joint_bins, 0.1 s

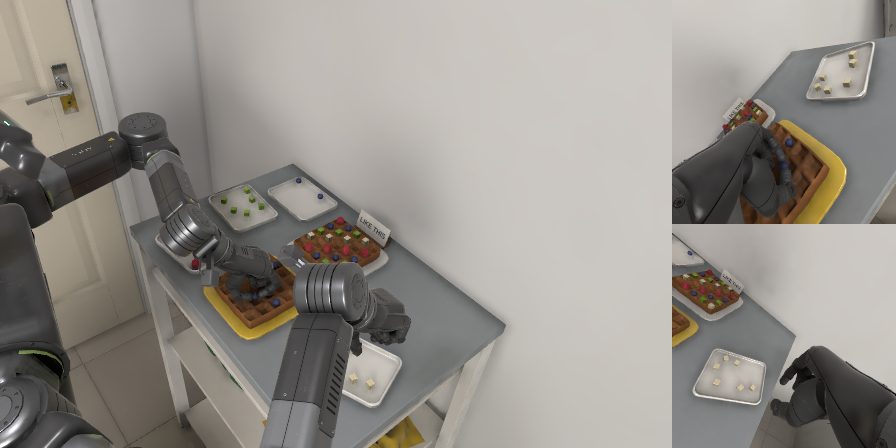R joints 111 66 -82 111 -98 78 -144, 492 -282 173, 0 0 -100, 98 18 0, 12, tips 15 27 125, 15 66 126, 6 44 74, -10 40 66, -22 39 60. L joints 97 24 -92 122 51 -86 88, 432 -3 36, 4 -1 -100, -98 21 -4, 3, tips 18 -33 106, 18 -58 108, 7 -43 70, -10 -41 62, -22 -40 56. Torso joints 235. Base. Camera 145 -672 827, 44 63 -63, 85 -53 6

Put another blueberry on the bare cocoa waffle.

128 128 128 128 128 128 128 33 128 128 128 128 128 128 128 128 128 128 128 128 128 128 128 127 128 127 128 127 128 128 3 128 128 128 128 128 128 128 128 128 128 128 128 128 128 128 128 128 128 128
